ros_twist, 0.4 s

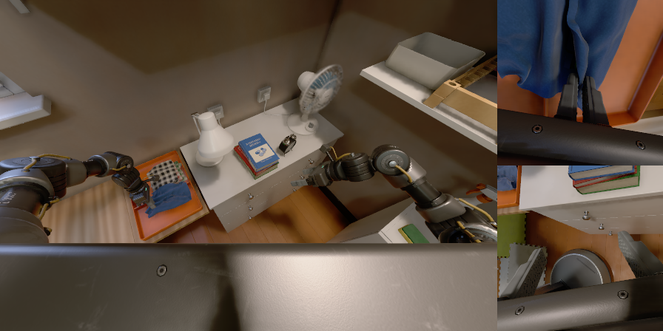R 433 -209 249, 23 60 -76, 69 -65 -30, 90. L 387 475 41, -27 -15 -95, -85 -42 31, 8. Base. Head 0 58. Camera 119 0 844, 53 0 -85, 0 -100 0

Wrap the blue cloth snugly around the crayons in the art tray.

right_twist: {linear: {x: 0.000, y: 0.000, z: 0.000}, angular: {x: 0.00, y: 0.00, z: 0.00}}
right_gripper: {position: 0.090}
left_twist: {linear: {x: 0.000, y: 0.000, z: 0.000}, angular: {x: 0.00, y: 0.00, z: 0.00}}
left_gripper: {position: 0.017}
cmd_vel: {linear: {x: 0.000, y: 0.000}, angular: {z: 0.000}}
head: {pan: 0.00, tilt: 0.00}
